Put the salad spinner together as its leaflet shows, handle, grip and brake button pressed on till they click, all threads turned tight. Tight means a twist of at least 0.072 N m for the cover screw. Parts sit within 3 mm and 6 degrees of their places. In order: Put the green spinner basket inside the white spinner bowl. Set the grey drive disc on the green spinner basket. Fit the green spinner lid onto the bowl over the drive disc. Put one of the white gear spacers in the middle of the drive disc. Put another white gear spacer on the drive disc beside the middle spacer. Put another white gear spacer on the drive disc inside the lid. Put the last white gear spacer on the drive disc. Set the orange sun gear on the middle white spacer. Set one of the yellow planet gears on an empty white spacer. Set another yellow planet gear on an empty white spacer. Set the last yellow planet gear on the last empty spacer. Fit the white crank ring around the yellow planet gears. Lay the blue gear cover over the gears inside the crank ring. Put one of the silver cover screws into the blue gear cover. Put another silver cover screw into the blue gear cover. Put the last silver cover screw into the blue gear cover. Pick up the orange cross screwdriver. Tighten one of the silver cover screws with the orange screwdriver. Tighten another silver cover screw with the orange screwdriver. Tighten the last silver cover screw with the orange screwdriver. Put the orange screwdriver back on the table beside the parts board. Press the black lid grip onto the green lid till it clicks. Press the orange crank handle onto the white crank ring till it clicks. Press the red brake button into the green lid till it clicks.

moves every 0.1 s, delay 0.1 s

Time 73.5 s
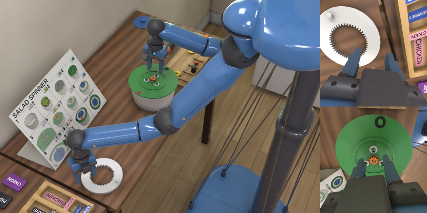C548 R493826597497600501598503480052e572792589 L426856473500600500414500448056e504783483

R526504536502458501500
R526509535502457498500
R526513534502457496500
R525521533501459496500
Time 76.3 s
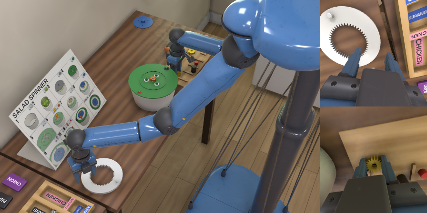C548 R515865628500600500549500587034e587797594 L426856473500600500414500448056e504783483

hold
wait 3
R501487500
R500474499
R498461497
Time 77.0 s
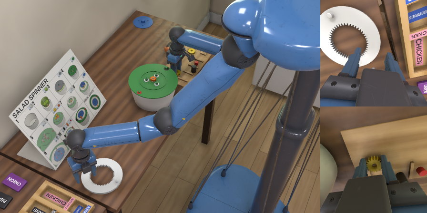C548 R515859628500600500549500587034e588797594 L426856473500600500414500448056e504783483

R494451494500499500500
R489447488500498500500
R483448482499497500500
R476455475500496501500
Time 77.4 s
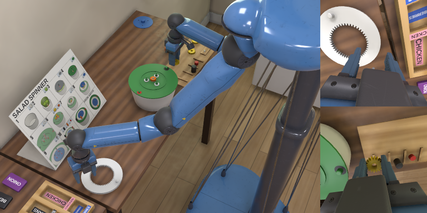C548 R511837623499600500546500589034e584796594 L426856473500600500414500448056e504783483

R468462469501495503500
R463471464501494504500
R462479460500493503500
R462487458499493500500
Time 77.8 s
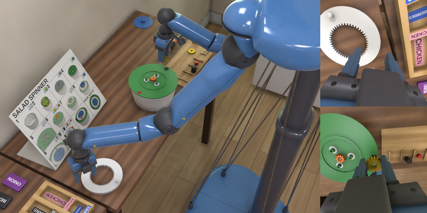C548 R496824607495600502538500592034e572792592 L426856473500600500414500448056e504783483

R462493459499493498500
R468506466499494497500
R476518474499496497500
R485525484499498498500
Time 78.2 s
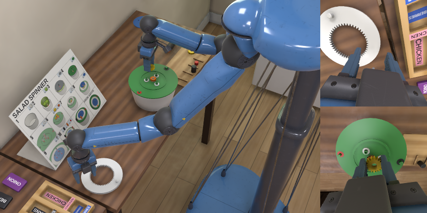C548 R482826592500600500530500595034e560786587 L426856473500600500414500448056e504783483

R494524493
R499515499500499501500
hold
hold
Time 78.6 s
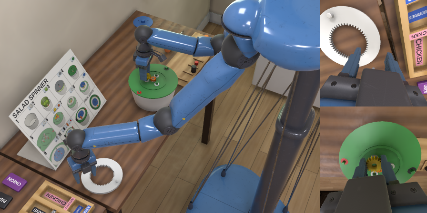C548 R480833590500600500529500596034e559786587 L426856473500600500414500448056e504783483

hold
R500502500500501500500
R500504501
R501509501500501500500
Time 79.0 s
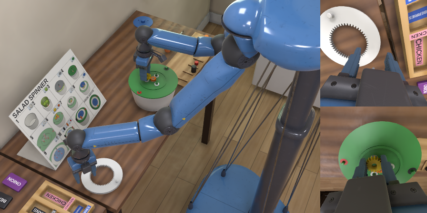C548 R480834590500600500530500596034e559786587 L426856473500600500414500448056e504783483

R501512500
R501508500
R500502500
hold
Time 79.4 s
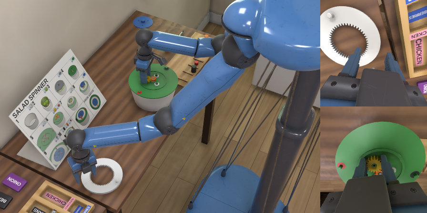C548 R480838590500600500530500595034e560786587 L426856473500600500414500448056e504783483

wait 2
R500499500500500500510
R501499500500500500508
hold
R500500500
R500499500
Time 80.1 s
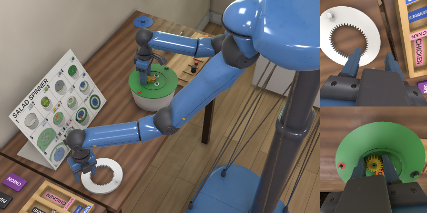C548 R480837590500600500530500595042e560786587 L426856473500600500414500448056e504783483

R500493500
R501487501500500500510
R506481508500502500500
R513479518500505500500
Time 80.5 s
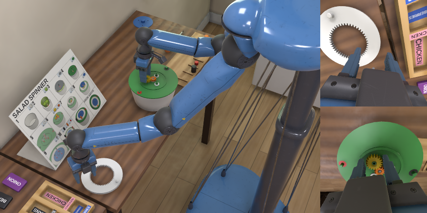C548 R480833591500600500530500595042e560786587 L426856473500600500414500448056e504783483

R523486531500508500500
R532497542500511499500
R535504548500513499500
R535508549500513500500
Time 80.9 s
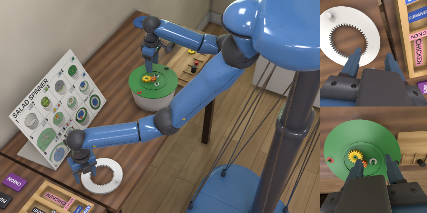C548 R491829606500600500543500590052e569790593 L426856473500600500414500448056e504783483

R536511548500513500500
R536513548500513500500
R535514548501513500500
R534516547501512499500
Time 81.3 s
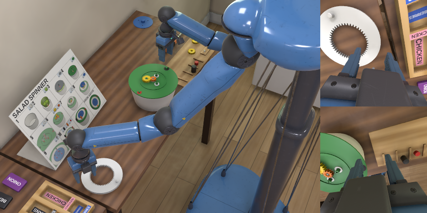C548 R506834628500600499560501580052e579794598 L426856473500600500414500448056e504783483

R534517547500512499500
R534518548500513500500
R534519547501513500500
R534521546501512500500
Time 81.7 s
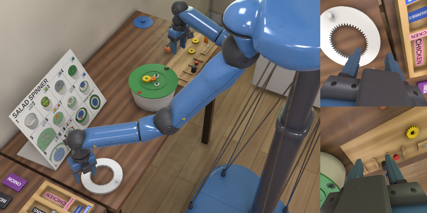C548 R519841646500600499573501568052e584795601 L426856473500600500414500448056e504783483

R532523543501511500500
R528525539501510500500
R520525528501508500500
R512522516
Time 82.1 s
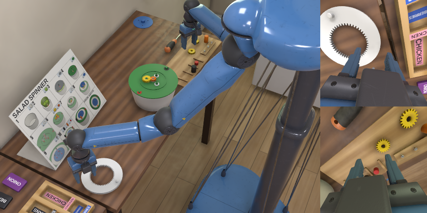C548 R534852667500600500585501553052e588794608 L426856473500600500414500448056e504783483

R505512507501502499500
R501503502
R499500500500500500500
hold
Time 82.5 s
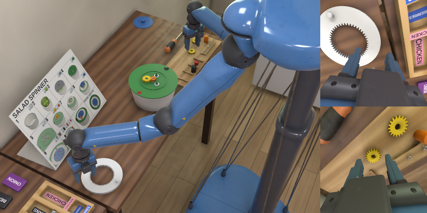C548 R536857670500600500586500551052e587794609 L426856473500600500414500448056e504783483

R500501500
R500511500
R500520500
R500518499
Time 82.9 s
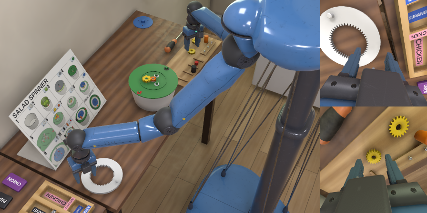C548 R536860670500600500586500551052e587794609 L426856473500600500414500448056e504783483

R499511500
R500505500
hold
hold
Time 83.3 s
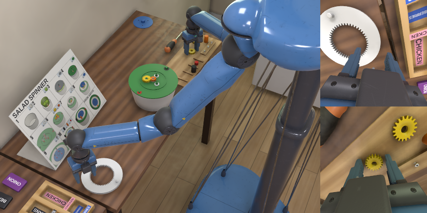C548 R536865670500600500586500551052e587794609 L426856473500600500414500448056e504783483

R500500500500500500460
R500500500500500500460
R500499500500500500460
hold
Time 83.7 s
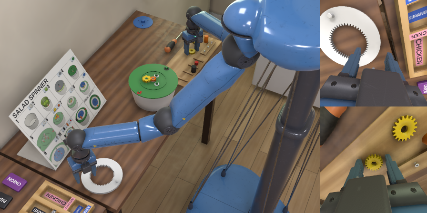C548 R536865670500600500586500551042e587794609 L426856473500600500414500448056e504783483

R500500500500500500460
R500500500500500500490
R500500500500500500490
R500500500500500500490
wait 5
R500497500
R500492498
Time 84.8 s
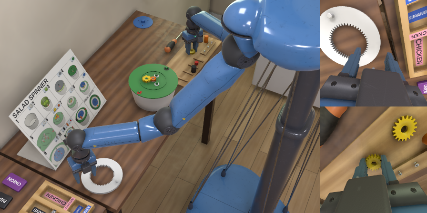C548 R536865670500600500586500551033e587794609 L426856473500600500414500448056e504783483

R497481493
R492470485500499500500
R485466471500498500500
R479467458500498500500
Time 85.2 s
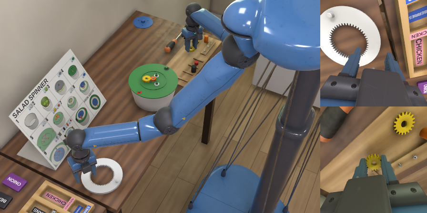C548 R533855665500600500585500552033e588795605 L426856473500600500414500448056e504783483

R476470451500498500500
R474473450499497500500
R473475449499497500500
R472477448499498500500
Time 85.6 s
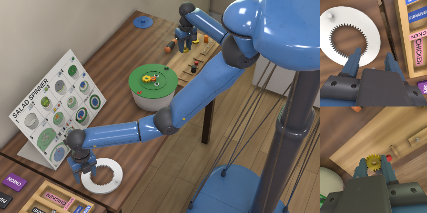C548 R523842644500600501583500555033e587796598 L426856473500600500414500448056e504783483

R472479447499498500500
R472480447499497500500
R472481447500497502500
R471482446500498503500
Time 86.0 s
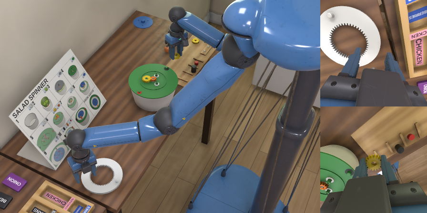C548 R511833621500600501581500558033e583796593 L426856473500600500414500448056e504783483

R471485445500497503500
R471489445500497503500
R472496447499498500500
R475503452498498497500
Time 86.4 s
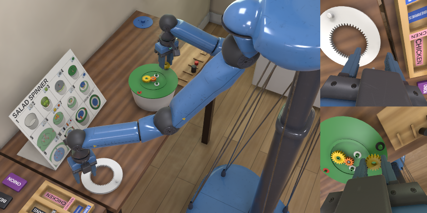C548 R499827597496600501579502561033e575794587 L426856473500600500414500448056e504783483

R483511466499498497500
R490518480
R496513492
R500504498499500500500
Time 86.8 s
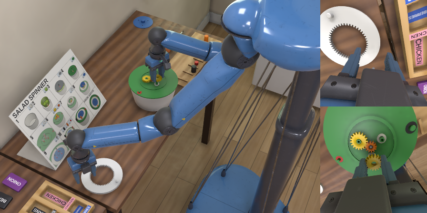C548 R493833584500600501578500563033e571792584 L426857473500600500414500448056e504783483

hold
hold
R499502501
R499505502
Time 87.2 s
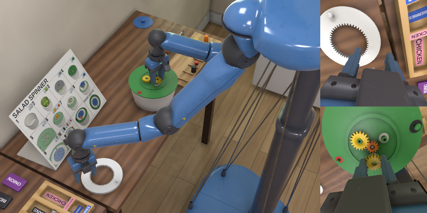C548 R493833584500600500578500563033e571792584 L426856473500600500414500448056e504783483

R499509501
R500512500
R501508500
R501503500
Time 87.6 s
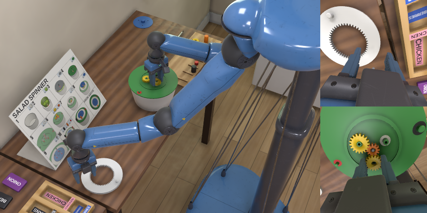C548 R493837584500600500578500563033e571792584 L426856473500600500414500448056e504783483

hold
hold
R500500500500499500510
R500500500500499500509
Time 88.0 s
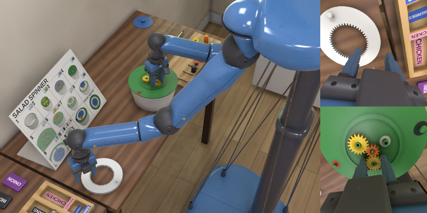C548 R493838584500600500578500563033e572792584 L426856473500600500414500448056e504783483

R500500500500500500500
hold
R500495500
R500489500
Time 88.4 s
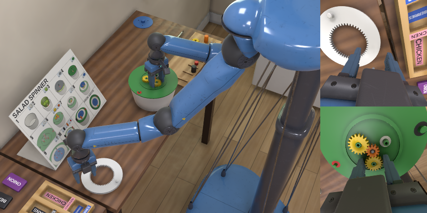C548 R493837584500600500577500563042e571792584 L426856473500600500414500448056e504783483

R502484505500502500510
R507482514500505500500
R514486528500510500500
R521494543500515500500
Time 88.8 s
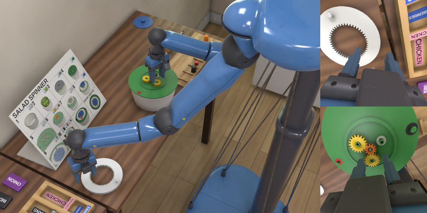C548 R494831588499600500581500559042e573793587 L426856473500600500414500448056e504783483

R525501552500519500500
R527506555500520499500
R528509556500520499500
R527510556501520500500
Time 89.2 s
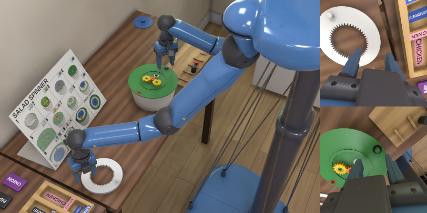C548 R504831608500600499593500538052e578795591 L426856473500600500414500448056e504783483

R527510556501520500500
R527511556501520500500
R527512556501520499500
R527512556501520499500
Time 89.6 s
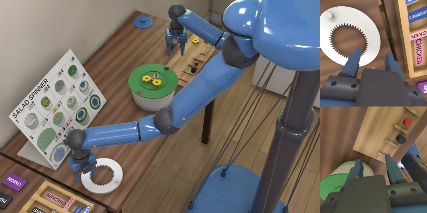C548 R515836633500600500600500508052e584796597 L426856473500600500414500448056e504783483

R527512556500520500500
R526513557500520500500
R526514556501520500500
R526514556501520500500
